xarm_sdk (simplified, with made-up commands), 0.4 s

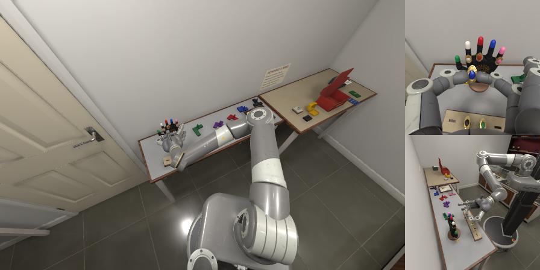R 481 486 218, 73 55 -40, 60 -80 -1, 12, tips 0 -19 158, 30 104 172, 0 16 160, -30 102 173. Camera 11 172 951, 57 12 -82, 20 -98 0
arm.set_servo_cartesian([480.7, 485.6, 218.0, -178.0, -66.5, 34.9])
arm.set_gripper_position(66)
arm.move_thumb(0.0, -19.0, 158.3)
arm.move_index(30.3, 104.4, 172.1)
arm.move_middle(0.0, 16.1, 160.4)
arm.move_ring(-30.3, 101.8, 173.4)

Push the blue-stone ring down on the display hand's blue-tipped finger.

arm.set_servo_cartesian([526.9, 481.8, 252.0, -170.8, -83.1, 30.5])
arm.set_gripper_position(0)
arm.move_thumb(0.0, -7.1, 151.2)
arm.move_index(30.3, 102.3, 173.7)
arm.move_middle(0.0, -2.9, 149.4)
arm.move_ring(-30.3, 97.1, 175.2)
